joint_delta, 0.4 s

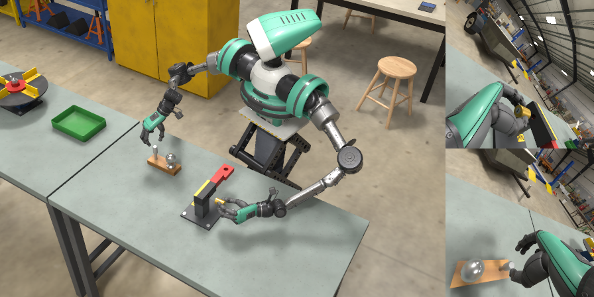R joints 44 53 -39 120 35 -91 60, 496 -236 140, 0 -1 -100, 96 -27 1, 39, tips 15 20 124, 24 73 125, 6 74 125, -10 40 67, -22 39 60. L joints 37 70 -68 97 -132 -29 -74, 516 208 111, 25 -97 -1, -97 -25 0, 18, tips 15 -29 124, 24 -61 125, 7 -63 125, -10 -43 56, -22 -42 51. Torso joints 308. Base. Camera 1394 1057 1482, -53 -52 -66, -71 70 2

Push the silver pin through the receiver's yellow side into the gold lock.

R494502499500499504501501t500499500i500500500m500500500r500499499l500500500 L500494499495500497500485t502481494i498510497m500509496r500500500l500500500 B500500500
